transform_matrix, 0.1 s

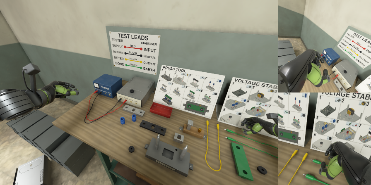R 549 -538 61, 20 46 -87, 91 -41 -1, 12, tips 18 28 107, 17 66 108, 6 43 74, -10 40 66, -21 39 60. L 498 328 314, 66 -55 -50, -64 -77 -1, 12, tips 17 -28 106, 17 -67 108, 6 -43 74, -10 -40 66, -21 -39 60. Base. Camera 109 7 601, 80 7 -59, 9 -100 0
right matrix: 0.363 0.911 0.196 0.549 0.789 -0.412 0.455 -0.538 0.496 -0.011 -0.868 0.061; gripper: 0.012; thumb: 0.018 0.028 0.107; index: 0.017 0.066 0.108; middle: 0.006 0.043 0.074; ring: -0.010 0.040 0.066; little: -0.021 0.039 0.060
left matrix: 0.382 -0.642 0.665 0.498 -0.326 -0.767 -0.553 0.328 0.865 -0.006 -0.502 0.314; gripper: 0.012; thumb: 0.017 -0.028 0.106; index: 0.017 -0.067 0.108; middle: 0.006 -0.043 0.074; ring: -0.010 -0.040 0.066; little: -0.021 -0.039 0.060
base: 0.000 0.000 0.000

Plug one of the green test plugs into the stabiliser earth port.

right matrix: 0.361 0.911 0.199 0.550 0.795 -0.413 0.445 -0.535 0.487 -0.002 -0.873 0.055; index: 0.018 0.066 0.108; middle: 0.006 0.044 0.074; ring: -0.010 0.040 0.067
left matrix: 0.382 -0.642 0.665 0.498 -0.326 -0.766 -0.553 0.328 0.865 -0.006 -0.502 0.314; gripper: 0.013
